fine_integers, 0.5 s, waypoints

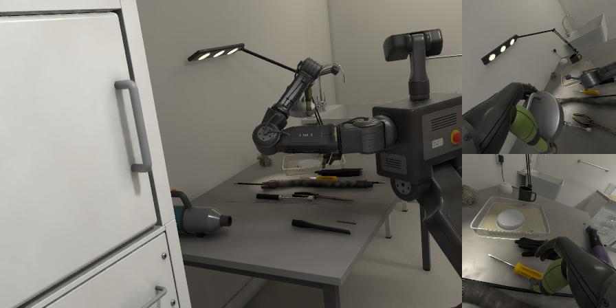R 651 -90 94, 33 16 -93, 46 -89 1, 44, tips 15 17 124, 24 76 125, 6 76 125, -10 40 66, -21 39 60. L 420 182 427, 30 -8 -95, -92 25 -31, 96, tips 15 15 121, 21 -109 122, 4 -109 125, -12 -106 122, -28 -106 100. Base. Camera -1051 1256 713, 87 -44 -23, -48 -87 -14
65055,-8975,9438,-29256,-7219,-5613,4385,1461,1733,12430,2350,7619,12525,595,7618,12538,-1010,4020,6602,-2102,3932,5972,41988,18158,42730,-17734,23234,-3732,9600,1522,1456,12139,2105,-10895,12195,411,-10867,12484,-1230,-10617,12184,-2841,-10634,10023,0,0,0

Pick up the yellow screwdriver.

66661,-8714,3829,-29235,-7070,-5671,4401,1456,1727,12450,2338,7655,12520,592,7636,12542,-1022,4032,6533,-2132,3929,5891,42039,18166,42735,-17732,23236,-3715,9285,1301,376,12346,1956,-10280,12351,428,-9929,12615,-1100,-10009,12320,-2828,-10592,10066,-5,24,-1
